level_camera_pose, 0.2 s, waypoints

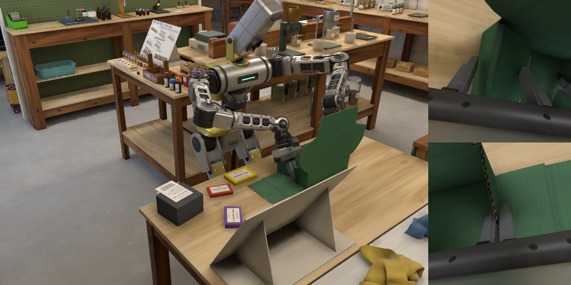R 300 814 1295, 28 87 -41, -82 0 -57, 3. L 477 774 1413, 3 85 -52, -78 -31 -55, 65. Base. Camera 842, 0 46 89, 100 1 0
R575704574528587459418500443003 L619693603503585448422469445065 B500500500

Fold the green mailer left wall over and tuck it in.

R575704574528587459418499443000 L620698604520590461418493443054
